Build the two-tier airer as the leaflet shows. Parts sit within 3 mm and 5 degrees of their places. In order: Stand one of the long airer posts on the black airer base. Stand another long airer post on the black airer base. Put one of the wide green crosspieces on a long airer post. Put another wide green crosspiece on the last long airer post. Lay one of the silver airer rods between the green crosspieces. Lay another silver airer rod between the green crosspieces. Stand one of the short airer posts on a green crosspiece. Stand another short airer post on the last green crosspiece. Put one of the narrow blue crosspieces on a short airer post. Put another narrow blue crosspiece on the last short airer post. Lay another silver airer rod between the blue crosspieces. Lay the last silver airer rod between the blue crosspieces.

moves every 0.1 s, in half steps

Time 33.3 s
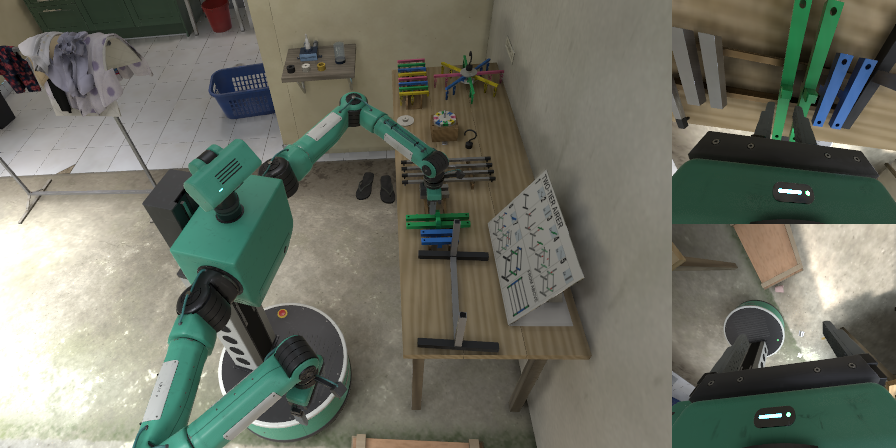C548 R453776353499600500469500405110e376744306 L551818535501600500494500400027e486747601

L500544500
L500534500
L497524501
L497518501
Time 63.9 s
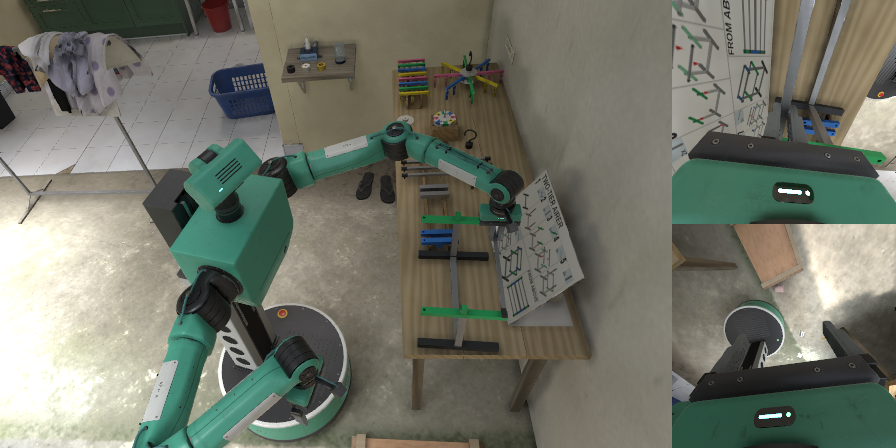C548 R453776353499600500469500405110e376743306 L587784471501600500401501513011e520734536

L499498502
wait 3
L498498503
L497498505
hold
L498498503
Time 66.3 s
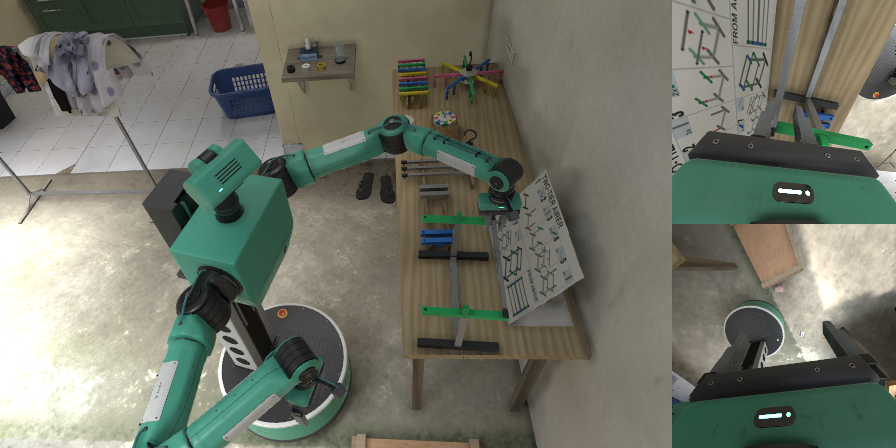C548 R453777353499600500469500405110e376743306 L586776476501600500400501506028e518729539

L474492584500470500500
L469500598499466502500e474496589
L470508600499464502500
L468512599500462500500
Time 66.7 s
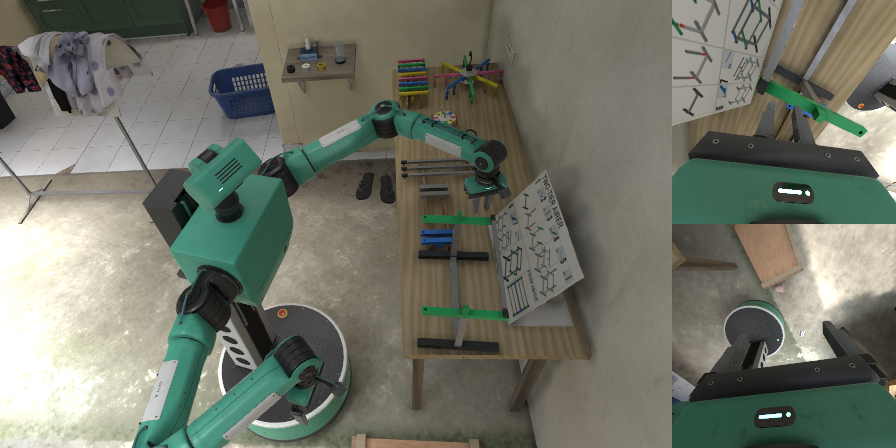C548 R453776353499600500469500405110e376743306 L580777497501600500402501480025e513729559

L469518598500462500500
L470522596500464500500
L470526596499464502500e460516574
L470530596499464502500e457516570
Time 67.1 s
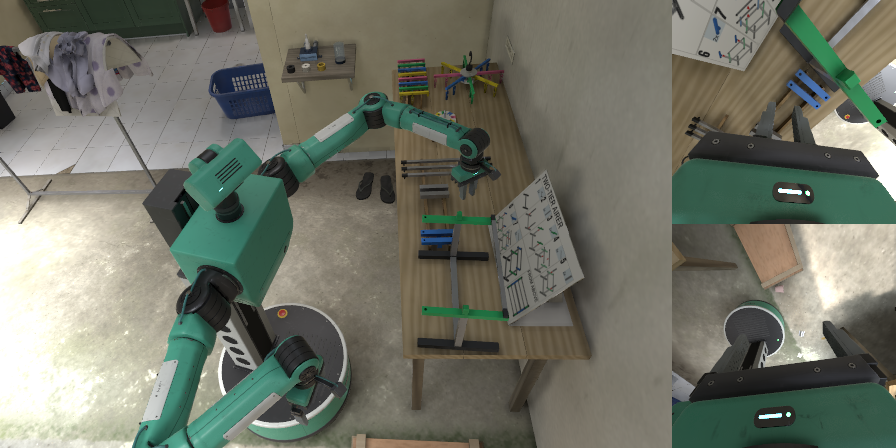C548 R453776353499600500469500405110e376743306 L575781515501600500410501457025e504732578

L470534596502462501500e458522564
L471536594502462501500e455524562
L469538593500464500500e455524557
L469538593500464500500e452524555
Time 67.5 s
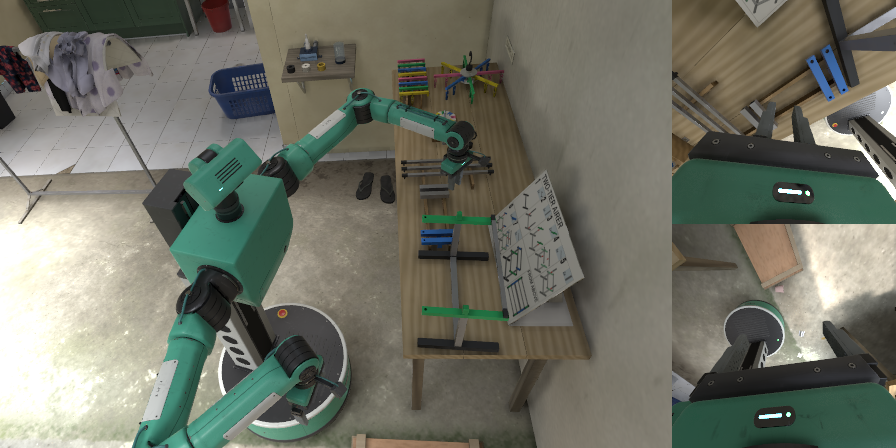C548 R453776353499600500469500405110e376743306 L568791538501600500428501431025e494737592

L471536594500464500500e449522552
L469536593500462500500
L469538593500462500500
L470538591500464500500
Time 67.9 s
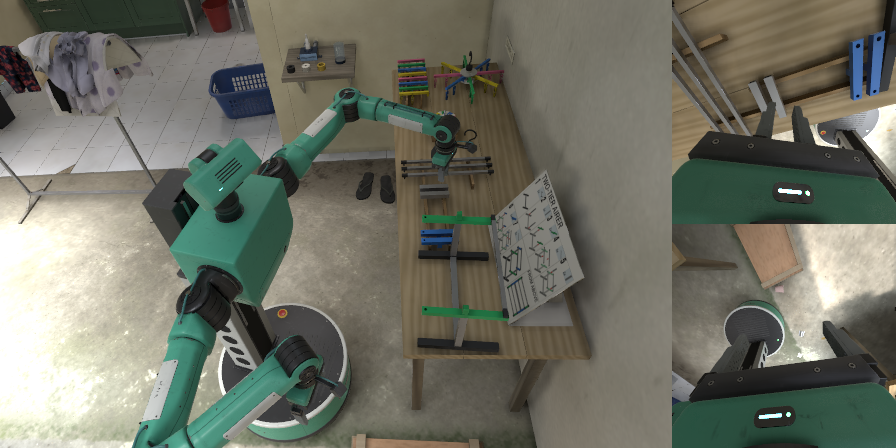C548 R453776353499600500469500405110e376743306 L562799559501600500450500413025e482743604

L471536594500464500500
L471536594502464501500
L470536591500462500500
L471536590500462500500
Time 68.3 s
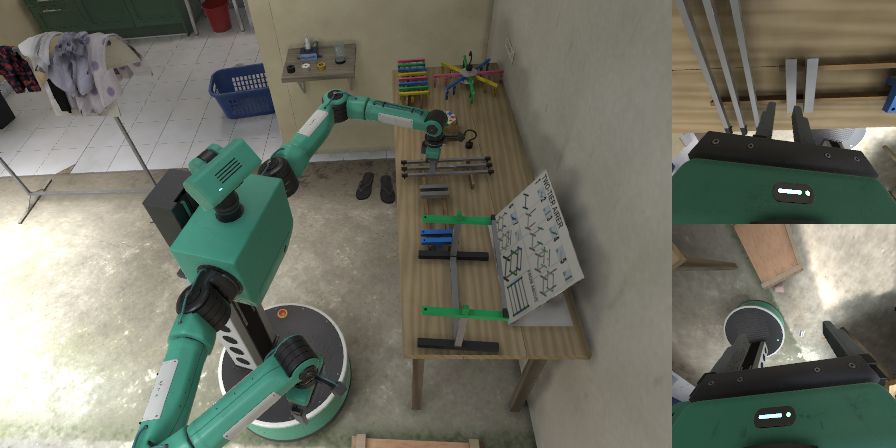C548 R453776353499600500469500405110e376743306 L556808579501600500476500403025e470748612

L472532583500466500500
L476528574500472500500
L482520554500482500500
L488512532
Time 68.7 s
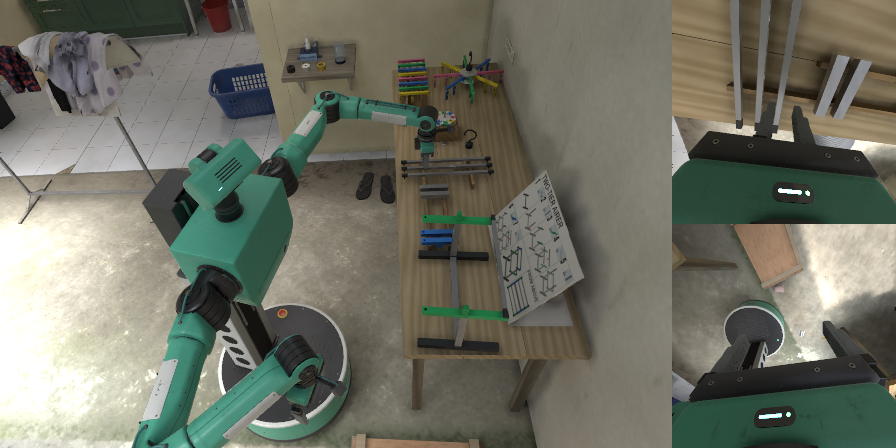C548 R453776353499600500469500405110e376743306 L552813593501600500494500400025e462751616

L494504515502498501500
hold
hold
hold
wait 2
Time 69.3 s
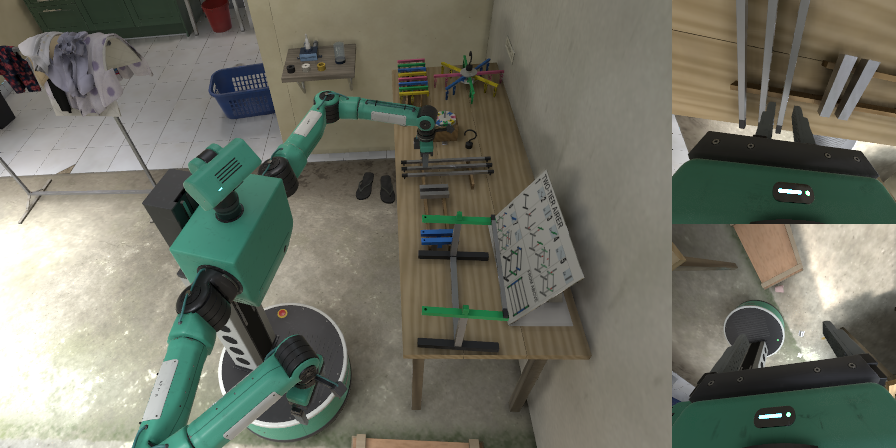C548 R453776353499600500469500405110e376743306 L552814595500600500494500400025e461751616

L498496496
hold
hold
hold
L498508499
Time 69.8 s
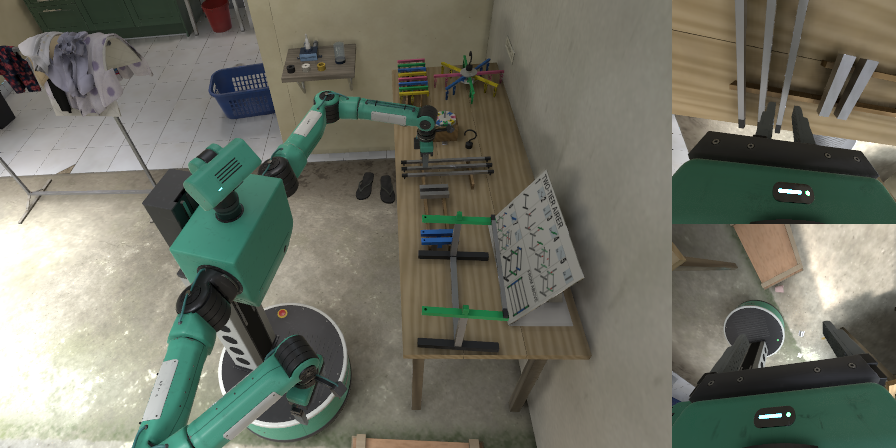C548 R453776353499600500469500405110e376743306 L552814594500600500494500400025e461751616

L497522498
L497538498
L498546499
L498544499
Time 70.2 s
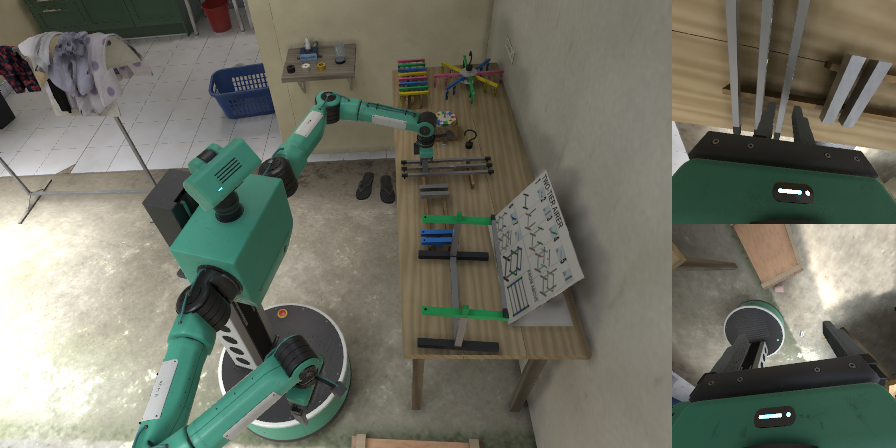C548 R453776353499600500469500405110e376743306 L552822594500600500494500400025e462752616

L498534499
L497524501
L497516501
L498508499
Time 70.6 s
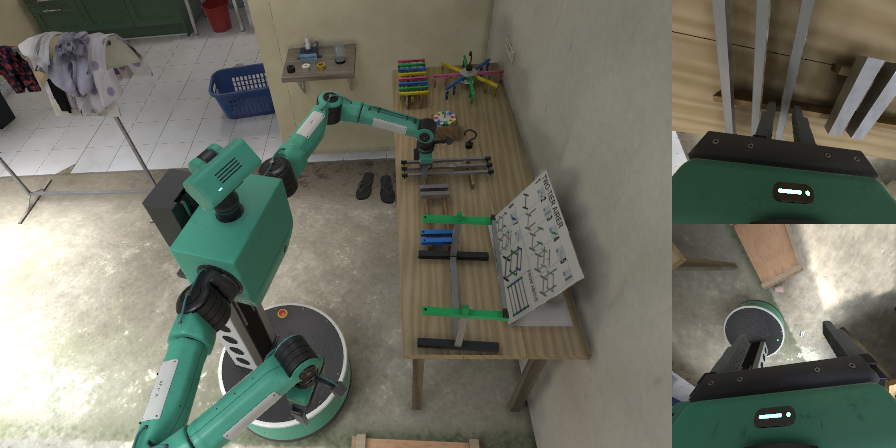C548 R453776353499600500469500405110e376743306 L552828594500600500494500400025e463752615

L498504499
hold
hold
L498498499500500500475
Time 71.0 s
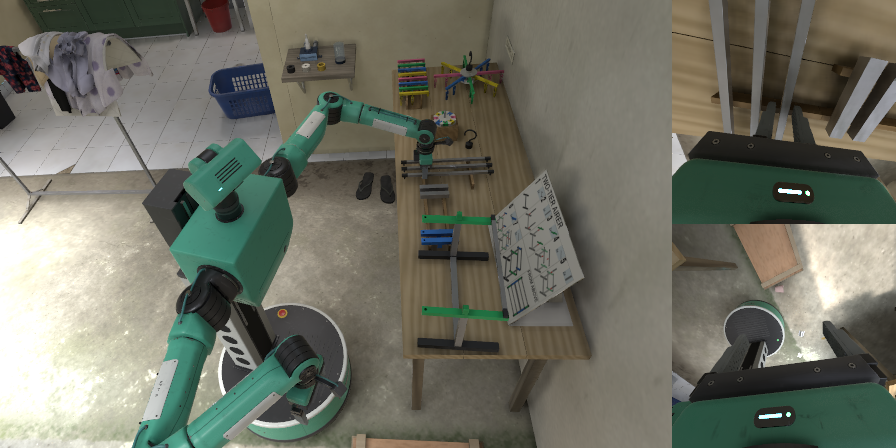C548 R453776353499600500469500405110e376743306 L552829594500600500494500400025e463752615

hold
hold
hold
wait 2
L498486499
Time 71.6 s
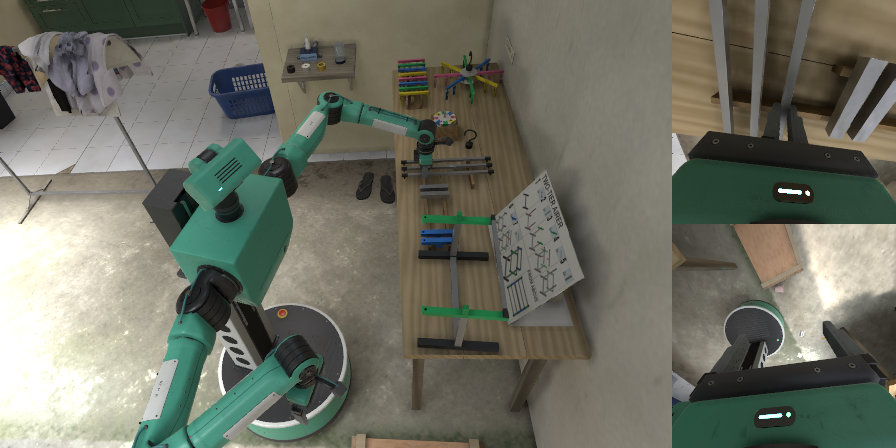C548 R453776353499600500469500405110e376743306 L552829594500600500494500400011e463752615

L498472499
L497456494501502498500
L495446485501506498500
L490436466500516500500
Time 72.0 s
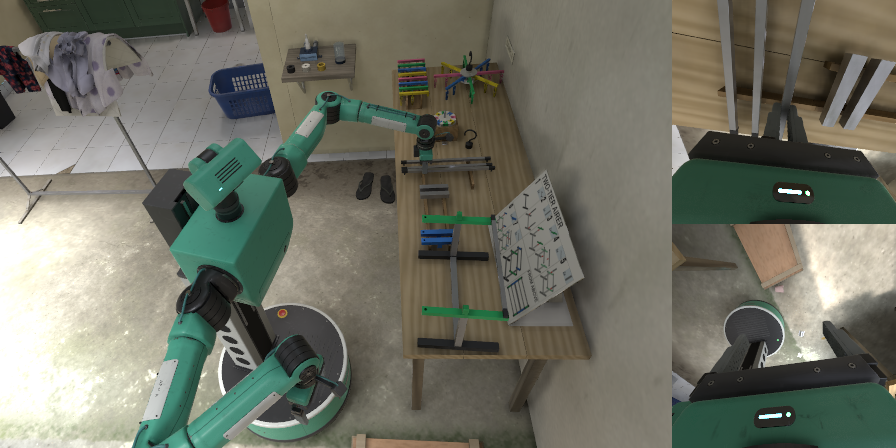C548 R453776353499600500469500405110e376743306 L552821592500600501492501400011e462752616

L485428445497526501500
L482424432499532502500
L480424426500536500500
L482424423500536500500
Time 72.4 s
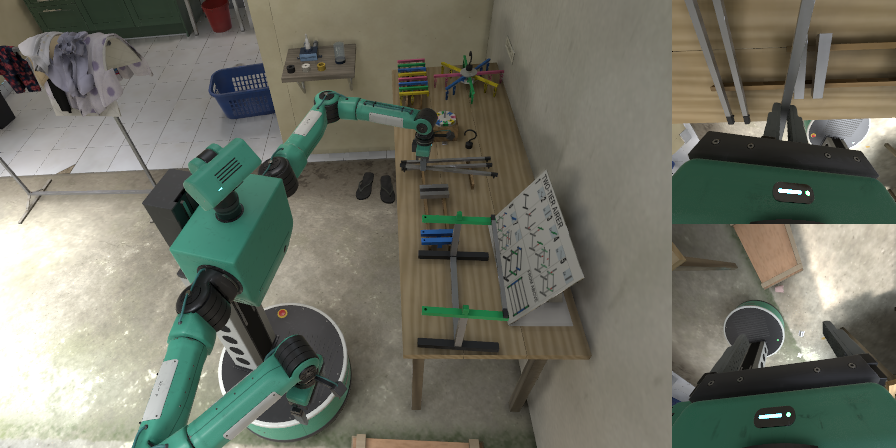C548 R453776353499600500469500405110e376743306 L548805579500600500469500405011e462751616

L480426423499536502500e522482490
Re499494502 L480424423499536502500e526478487
L480424423497536501500e531476483
L481424424497536501500
